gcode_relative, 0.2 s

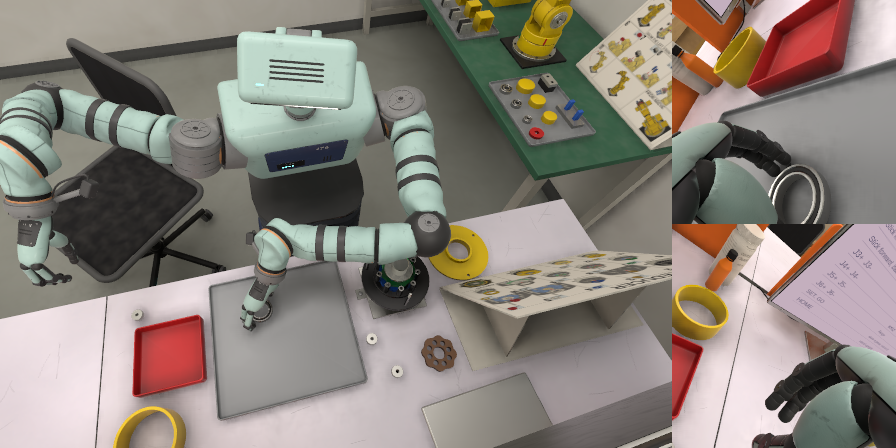R 379 -462 242, 1 0 -100, 90 -44 0, 19, tips 13 24 104, 20 55 105, 5 56 105. L 447 -174 16, 0 0 -100, -75 66 0, 67, tips 13 1 105, 20 -79 105, 6 -79 106. Base. Camera 732 -68 832, -49 12 -86, 23 97 1

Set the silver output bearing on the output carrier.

T1 G91 G1 X0.0 Y0.0 Z0.0 A0.0 B0.0 C0.0 S19.2
T2 G91 G1 X-0.3 Y0.3 Z0.2 A0.0 B0.0 C0.0 S64.9
T2 M100 (thumb) -0.1 -2.2 0.1
T2 M100 (index) 0.0 3.2 0.0
T2 M100 (middle) -0.1 1.7 -0.1
